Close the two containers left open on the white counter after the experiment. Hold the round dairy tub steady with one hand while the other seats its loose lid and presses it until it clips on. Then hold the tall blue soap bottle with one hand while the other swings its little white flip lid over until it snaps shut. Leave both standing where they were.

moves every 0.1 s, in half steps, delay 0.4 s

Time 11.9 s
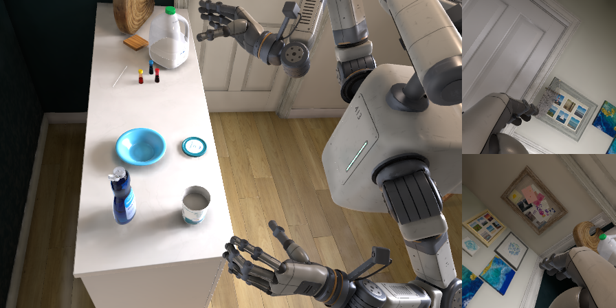C551 R502599424401512500499495600096t515488623i521606624m504606625r487607622l472604602e569564450 L534634317435509575571542556096t515512623i521394624m504394625r487393622l472396602e643668307

hold
R500504500 L500504500
R500514500e500514500 L500514500e500514500
R500528500e503530501 L500528500e499528498
R500540500e500540500 L500540500e500540500
R500548500e495544498 L500550500e499546509
R500552500e492544497 L500552500e498548512
R500548500e497542497 L500546500e500544504
R500540500e500540500 L500540500e499540498
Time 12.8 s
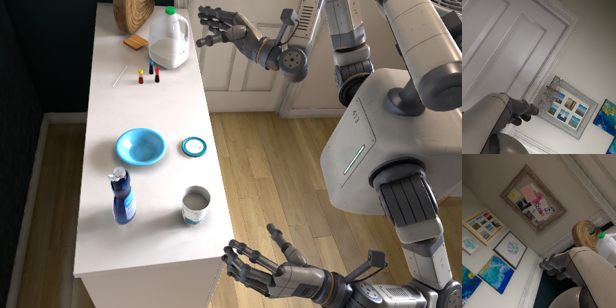C551 R502603424401512500499495600096t515488623i521606624m504606625r487607622l472604602e569567450 L534638317435509575571542556096t515512623i521394624m504394625r487393622l472396602e643671308

R500540500e501540502 L500540500e501540497
R500540500e501540502 L500540500e499540498
R500538500e503540501 L500538500e501540497
R500540500e503542501 L500540500e501540497
R500540500e500542500 L500542500e500542500
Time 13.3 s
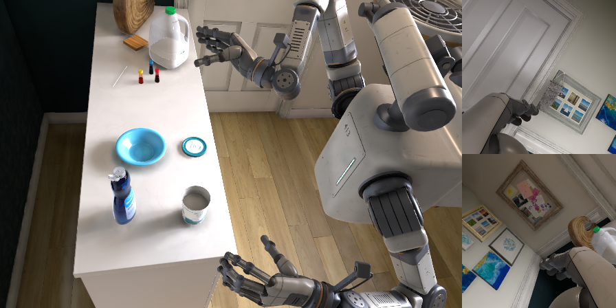C551 R502617424401512500499495600096t515488623i521606624m504606625r487607622l472604602e568581449 L534652316435509575571542556096t515512623i521394624m504394625r487393622l472396602e643685309

R500540500e500542500 L500540500e500540500
R500538500e503540501 L500536500e501538497
R500530500e508538503 L500530500e502534488
R500518500e508526503 L500518500e502524488
R500506500
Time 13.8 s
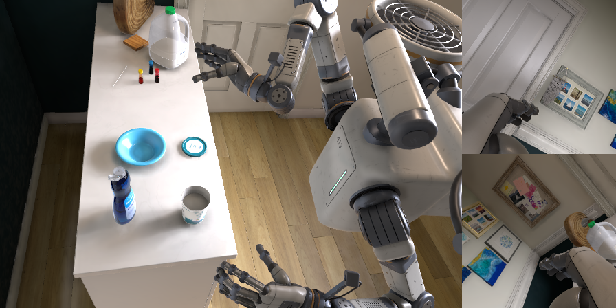C551 R502627424401512500499495600096t515488623i521606624m504606625r487607622l472604602e568590450 L534662316435509575571542556096t515512623i521394624m504394625r487393622l472396602e643694309

hold
hold
hold
hold
Rt500499500i500501500
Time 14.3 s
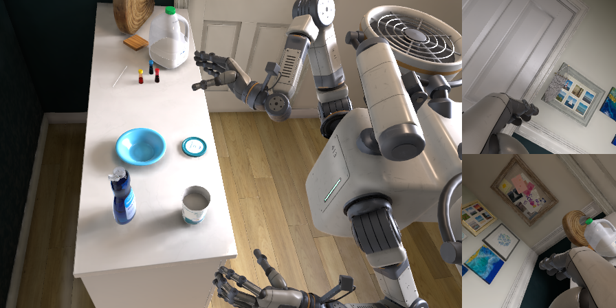C551 R502632424401512500499495600096t515488623i521606624m504606625r487607622l472604602e569597450 L534667317435509575571542556096t515512623i521394624m504394625r487393622l472396602e643702307

Rt500494498i500507497m500504498r500502499
Rt500486493i500515492m500511494r500508496l500504497
Rt502481488i500522485m500517489r500516490l499511492
Rt502482486m500517487r500518487l499515488
Rt499489490i500511490m500510491r500512490l498516486
Rt499495495i500505494m500508493r500507494
Rt499498497r500506495
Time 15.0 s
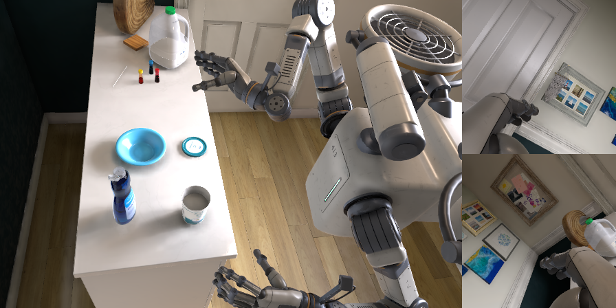C551 R502633424401512500499495600096t515479619i521614621m504613622r487611619l472605602e569597450 L534668317435509575571542556096t515512623i521394624m504394625r487393622l472396602e643702307

Rl499504495
R499506496501500497500t500506506i500488510m500489510r500489509l502489510 L500506504499502498500
R497518488503498492500t499512510i500488510m500488510r500488510 L494516511499504496500
R493534472506498487500i500487510m500488510r500487510l501493506 L485530523499508492500
R489552455509496479500t500510506m500494504l500498501 L479546538497514488500
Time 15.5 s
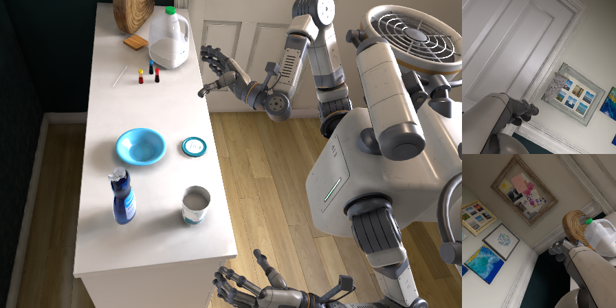C551 R502633424401512500499495600096t516464607i521629608m504629609r487628607l470622588e569597450 L534668317435509575571542556096t515512623i521394624m504394625r487393622l472396602e643702307

R488566453511496474500i500495503m500495503r500495503 L474558549497518486500
R492578469514494469500 L470568555496520484500
R496584489515494466500t500502502 L469572557497522482500
R500586511515494466500t500501500i500494502m500496501 L470572559496522480500
R504584526513494467500t500497499i500499500m500499500e484518513 L469572557495522481500
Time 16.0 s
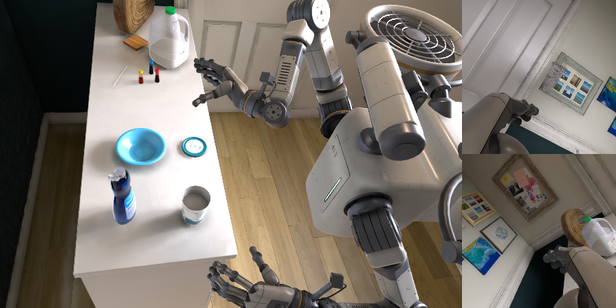C551 R501640418402521499497491600096t515476616i521616618m504617620r487616616l473610598e564598444 L532674322440513579577539551096t515512623i521394624m504394625r487393622l472396602e641701305

R505584541514494464500t500502500i500498501m500499500 L469572557495522483500
R507584551514494464500t500513504i500495502m500497501 L470572559495522483500
R509584555515494466500t500502501i500502500m500501500l499502498e486534546 L468572560495522481500
R509584557515494466500e484552562 L467572558495520481500
R507584557514494464500i500505498e487568576 L467572558495520483500
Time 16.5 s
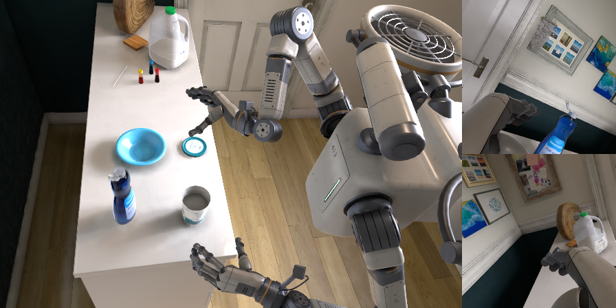C551 R500663417413550498487481597096t515480619i521610621m504612622r487613618l473608600e556603440 L524693338461524589591526533096t515512623i521394624m504394625r487393622l472396602e630703297

R508586559514494464500l499502498e494576578 L469570557495520483500
R507586555513494467500e499578569 L472564554496520484500
R505588552515494466500e502580559 L475556546497516486500
R505586545515494466500l500502498e506576547 L483540533498512490500
R505586541515494466500e506572538 L489522517498506494500
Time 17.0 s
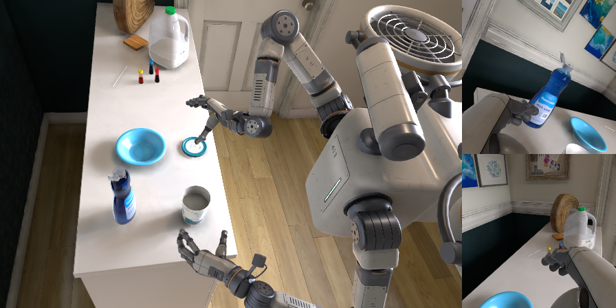C551 R503687432434575502474474593096t515482620i521612621m504613622r487613618l473607600e552616455 L516713354484532593599511513096t515512623i521394624m504394625r487393622l472396602e613709296

R503586535515492468500e501570525 L496508506
R502586532514492469500l499503498e500566515
R501582525512494470500e495560504 L500502500500500500500
R501570519511496472500e493550498
R499552513509496479500e491534495
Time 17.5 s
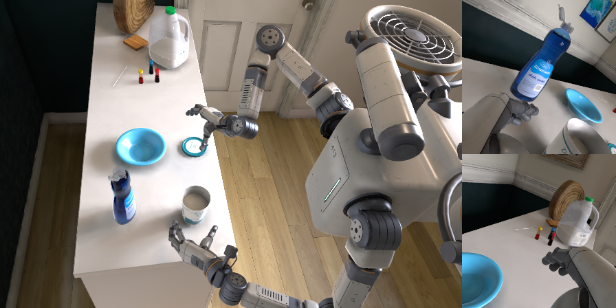C551 R506712446461591510460473588096t515481619i521613620m504613621r487613618l473606601e553636469 L511726365501535593600500499096t515512623i521394624m504394625r487393622l472396602e600712301

R498532507506498489500l499504498e496522495
R501512502e497508499
R500502500500500500500l499503497
Rl500502499
hold
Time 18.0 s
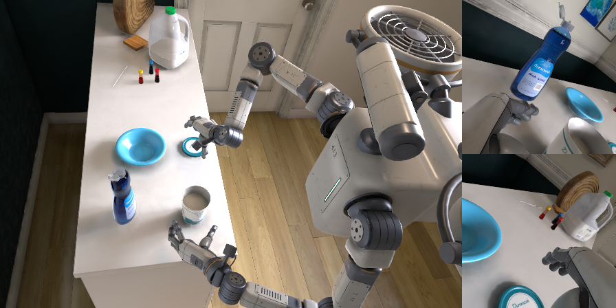C551 R508732453485597520449476582096t515481619i521613620m504613621r487613618l473607601e551651471 L511727365501536593600500499096t515512623i521394624m504394625r487393622l472396602e600712301

R501502502497500499500 L500502504
R500506506494500496500 L498508518504500499500
R499512513491500493500e523508521 L499514535508500499500
R496520523483500489500e533512530 L498522550511498500500
R496528529480500488500e536510531 L499524556511498500500
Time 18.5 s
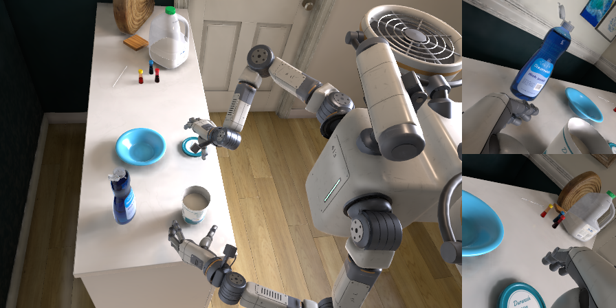C551 R508734454487597521448476582096t515481619i521613620m504613621r487613618l472611597e551652470 L511727365501536593600500499096t515512623i521394624m504394625r487393622l472396602e600712301

R496528527480500488500e531512524 L498522555509500501500
R498528522485500489500e524514518 L499518546507500502500
R498526516489500494500 L498514539
R499526509494500496500 L501512536
R499526503 L500510532
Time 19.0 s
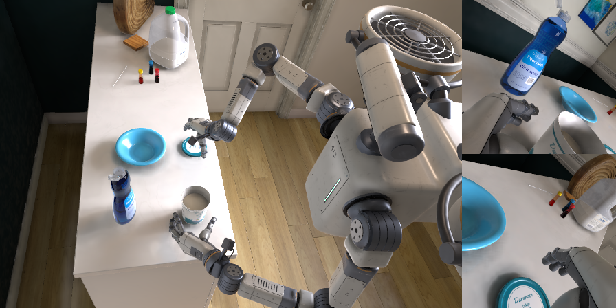C551 R508738458494599509447489584096t515481619i521613620m504613621r487613618l472611598e557654476 L510731375500529596600500500096t515512623i521394624m504394625r487393622l472396602e599715309

R500528500 L501508523
R500526500500500500500 L500504511
R500518500
R500508500
hold
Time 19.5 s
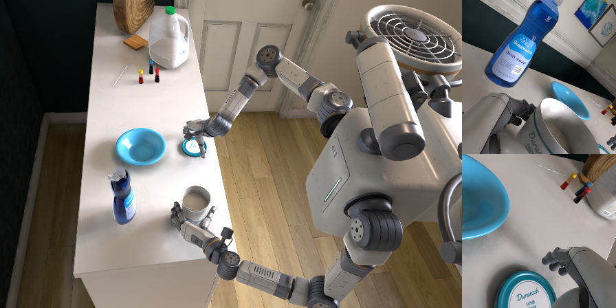C551 R508745461501600500446500584096t515481619i521613620m504613621r487613618l472611598e560657478 L510734386500526597600500500096t515512623i521394624m504394625r487393622l472396602e598717317

R500506500497500499500
R502506499m501501501
R502502499t500511505i500490505m501491504r500490504l500492506 Lt500490501i500510501m500511500r500511500l500508504
R501494502t500512505i500488505m501489504r500488504l500491506 Lt500489501i500512501m500512500r500512500l500509505
R500490500t500512504i500488504m500488504r500489503l500489507 Lt500487501i500513501m500512500r500512500
